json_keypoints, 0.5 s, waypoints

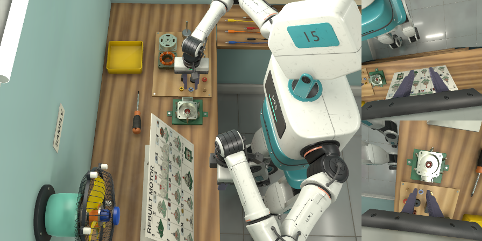R 357 -310 60, 0 0 -100, 99 -17 0, 30. L 339 176 283, 0 0 -100, 16 99 0, 51. Base. Camera 526 628 1578, -6 -46 -89, -99 14 -1
{"right": {"points": [356.1, -310.4, 179.8, 331.7, -305.8, 59.7, 381.4, -314.4, 59.9]}, "left": {"points": [338.6, 176.8, 403.3, 344.4, 211.4, 283.2, 332.8, 141.5, 283.4]}, "base": [0.0, 0.0, 0.000]}

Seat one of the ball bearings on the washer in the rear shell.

{"right": {"points": [352.7, -323.5, 157.0, 328.2, -319.4, 36.9, 377.9, -328.1, 37.1]}, "left": {"points": [338.9, 176.8, 403.1, 344.7, 211.5, 283.1, 333.1, 141.6, 283.2]}, "base": [-0.1, 0.0, 0.000]}
